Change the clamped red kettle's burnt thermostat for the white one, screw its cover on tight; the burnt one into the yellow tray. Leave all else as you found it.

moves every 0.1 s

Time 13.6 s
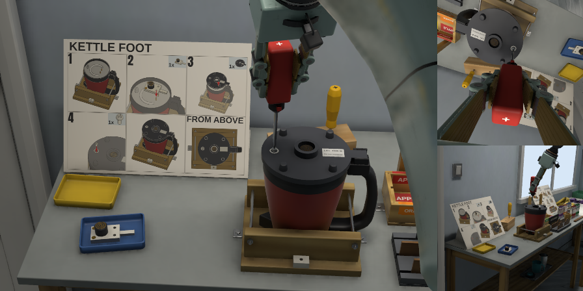C536 R525659512494591540401501483041e556517384

hold
hold
hold
R500513500
hold
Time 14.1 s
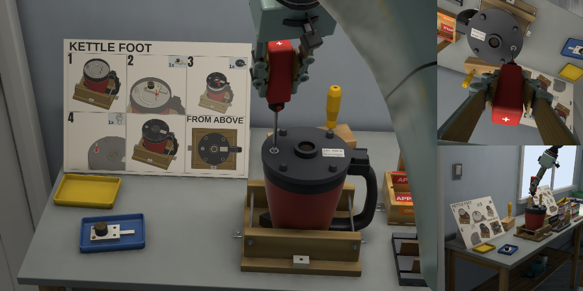C536 R525659512494591540401501483041e556517383

hold
hold
hold
hold
hold
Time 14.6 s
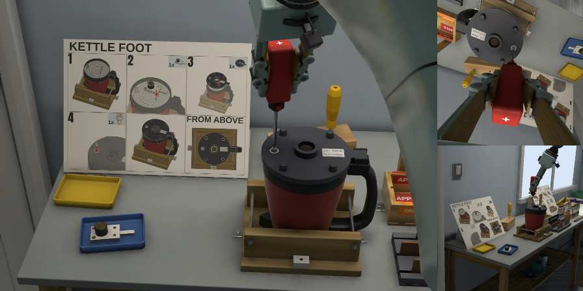C536 R525659512494591541401501483041e556517383

R500513500
hold
hold
hold
hold
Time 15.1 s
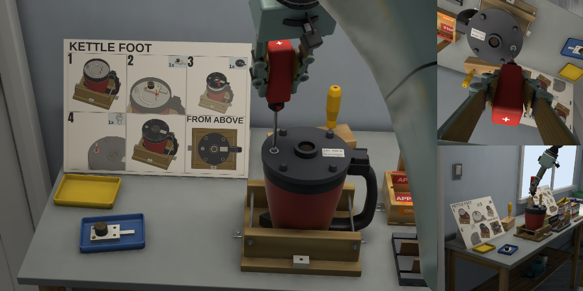C536 R525659512494591540401501483041e556517383

hold
hold
hold
hold
hold
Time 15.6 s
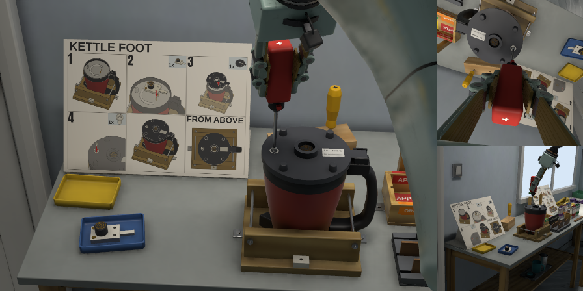C536 R525659512494591540401501483041e556517383

hold
hold
R500504501
R501494502
R502482506
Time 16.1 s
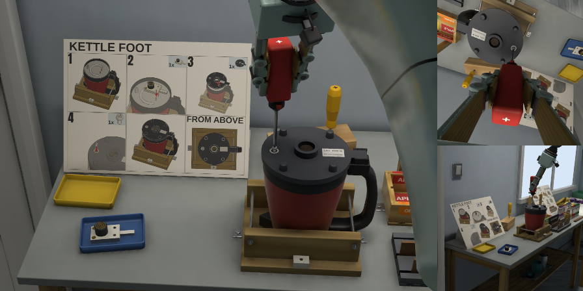C536 R525658513495592539401501483041e556517383

R504474512
R507482527
R511496542
R513506549
R513511547
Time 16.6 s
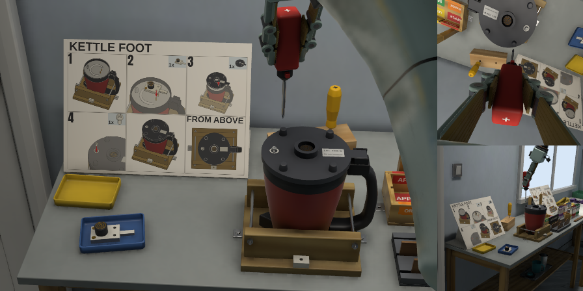C536 R530652529495593536402501483041e558525394

R512516545
R512523543
R511527540
R510530538
R510532536
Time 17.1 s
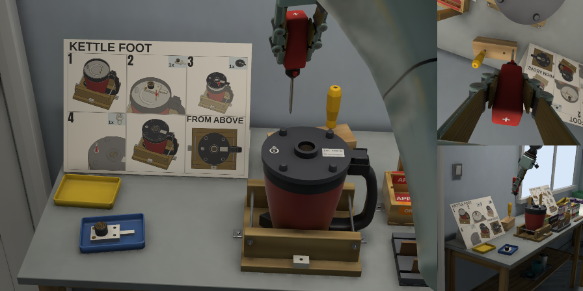C536 R536667554495593537401501483041e560543413

R510533536
R509533535
R509535533
R507536526
R505535518
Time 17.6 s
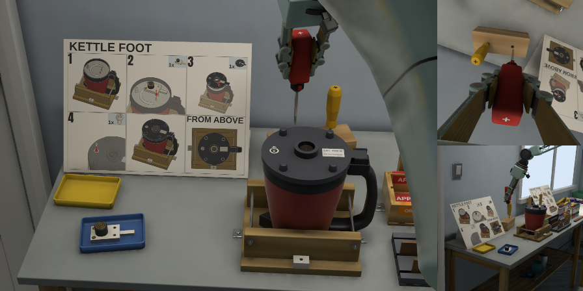C536 R541687571494593537401501483041e561565429

R502527509
R500518502
R499509499
hold
hold
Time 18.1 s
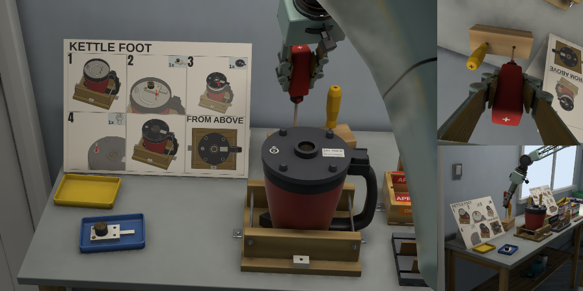C536 R541694573495592539401501483041e561570432

hold
R499504499500500501500
R499509498501500501500
R500514499
R500516499
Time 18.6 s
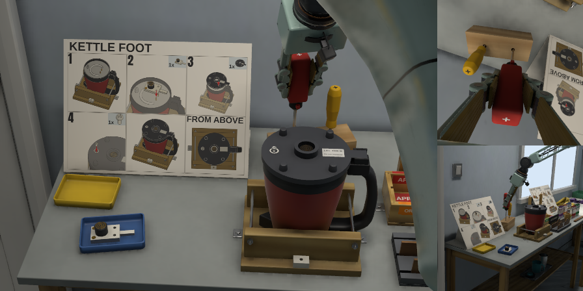C536 R541699572494591540401501483041e561571432

R500522500
R500528500
R500529500
R500523499
R500511499
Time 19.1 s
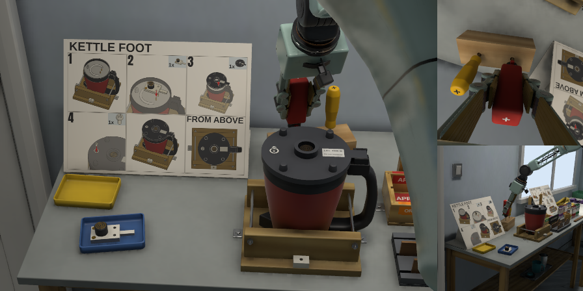C536 R541712572494591540401501483041e561578436

R500505499500500500525
hold
hold
hold
hold
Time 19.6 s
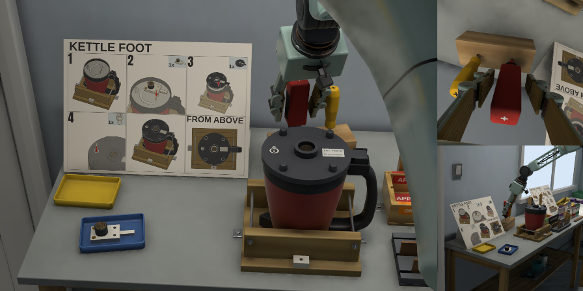C536 R541713572494591540401501483066e561578436

hold
R501493493
R502484485
R503472477
R504468472499500500496
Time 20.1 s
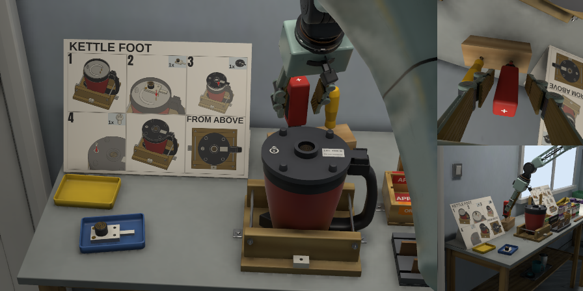C536 R542705565494591541401501483066e562569431

R503465467499502500500
R502464465499503500500
R499466463498504500500
R498469462497505500500
R497474459497506500500
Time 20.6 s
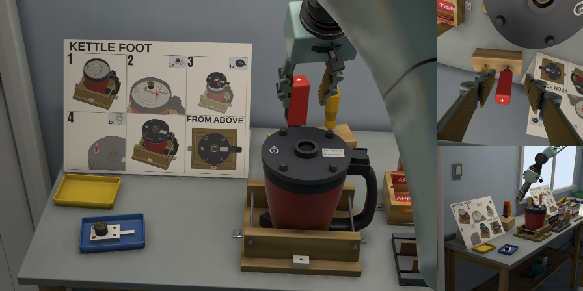C536 R542688547495590543401500489062e562545414

R498478456497506500500
R498483454498507500500
R497487453498508499500
R496490454497507499500
R497491457497506500500
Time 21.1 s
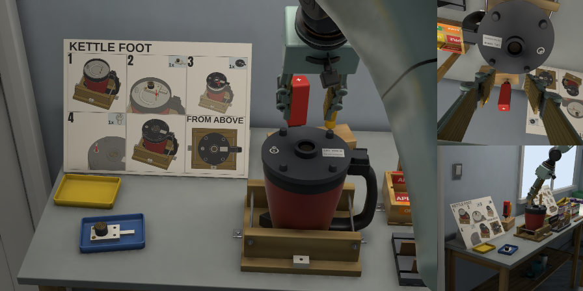C536 R540678519500590543400499503062e559527396

R499493466497505500500
R500495477497504499500
R500499489
hold
hold
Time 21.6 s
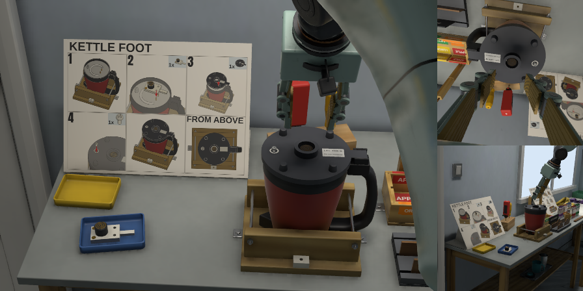C536 R540676511503591542400499507062e558521389

hold
R500508500
R500518500
R499525500
R499525500
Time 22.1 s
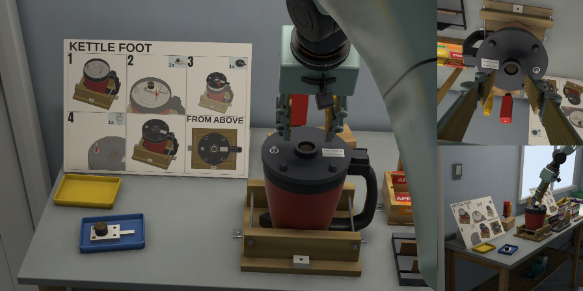C536 R540684511503591541400500508062e557524393

R500520499
R500515500
R500507499
R500503500
hold
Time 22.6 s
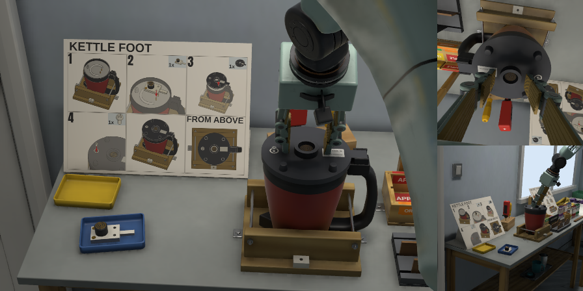C536 R540690511503591541400500507062e556527397

hold
R500500500499501500460
R500500500499500500460
R500500500500500500460
R501500499500500500460
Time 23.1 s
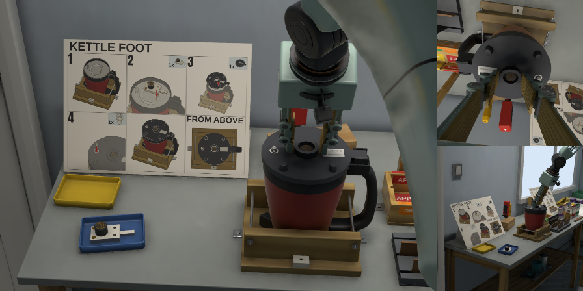C536 R540690511503591540400500508044e556528397

R500500500500500500460
R500500500500500500490
R500500500500500500490
R500500500500500500490
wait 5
R500498500
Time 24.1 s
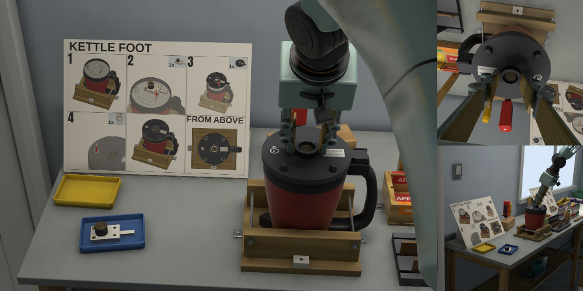C536 R540690511503591540400500508044e556528397

R500496500
R500496500
R500496500
R500496500
R500495500
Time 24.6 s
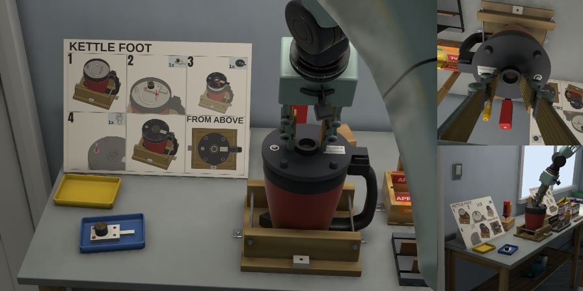C536 R540688511503591540400500508044e557527396

R500494500
R500491500
R500486500
R500483500
R500484499
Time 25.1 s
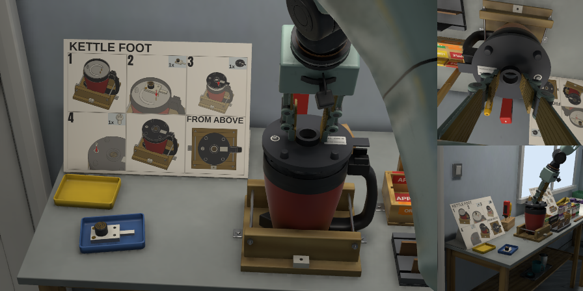C536 R540682511503591540400500508044e557524393

R500487500
hold
R500498500
hold
hold
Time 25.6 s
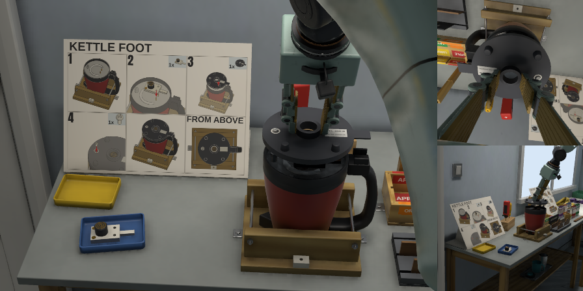C536 R540678511503591540400500508044e558522391

R489500504500496500500
R477501509500491500500
R465502513500487500500
R457502515501484500500
R453503516501482501500
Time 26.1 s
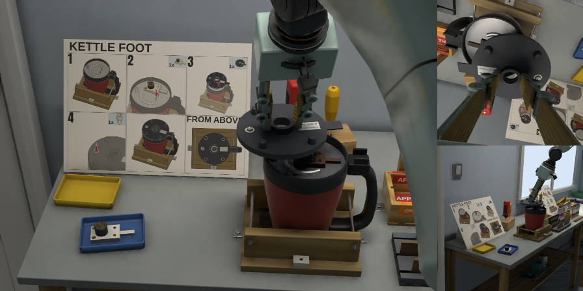C536 R526679516497592540401501490044e553526394

R452504517501481502500
R453503517501481502500
R453504516501481502500
R457510514501482502500
R464519513501484503500
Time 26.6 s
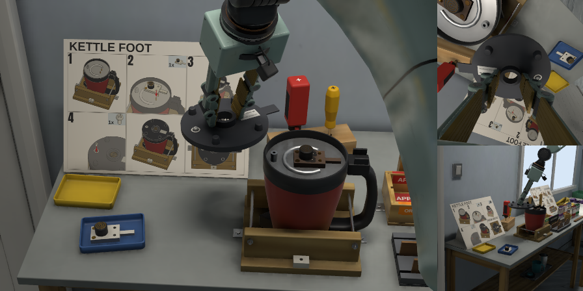C536 R500682524484592535410501456044e544537403

R472533511501488503500
R478544508501493503500
R484551506502495502500
R488553504502495501500
R491553503501496501500
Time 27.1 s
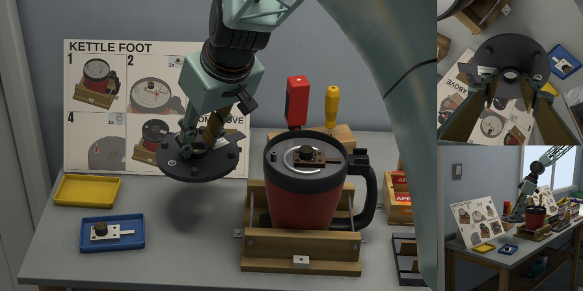C536 R488706529477592532418500443044e538553415

R494554502501497501500
R496553501
R498550501
R500541501
R501530500
